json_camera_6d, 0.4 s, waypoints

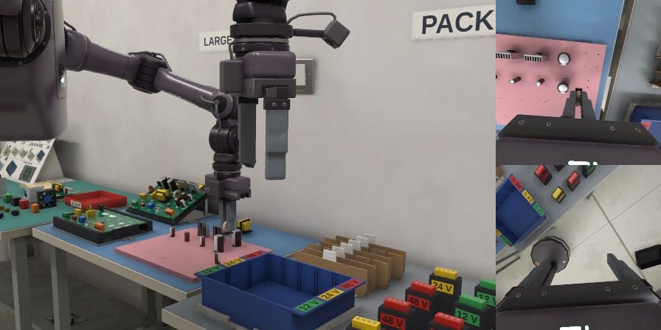R 14 -6 601, -1 99 16, 24 15 -96, 110. L -48 144 1238, 0 99 15, 73 10 -67, 9. Base. Camera 409, 0 -99 -16
{"right": {"position": [0.014, -0.006, 0.601], "rotation": [0.970, -0.033, 0.242, 0.245, 0.155, -0.957], "gripper": 0.110}, "left": {"position": [-0.048, 0.144, 1.238], "rotation": [0.681, -0.115, 0.723, 0.732, 0.103, -0.673], "gripper": 0.009}, "base": [0.000, 0.000, 0.000]}

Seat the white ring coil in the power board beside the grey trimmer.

{"right": {"position": [0.013, -0.007, 0.602], "rotation": [0.970, -0.035, 0.242, 0.244, 0.153, -0.958], "gripper": 0.110}, "left": {"position": [-0.183, 0.123, 1.328], "rotation": [0.680, -0.112, 0.724, 0.733, 0.105, -0.672], "gripper": 0.006}, "base": [0.000, 0.000, 0.000]}
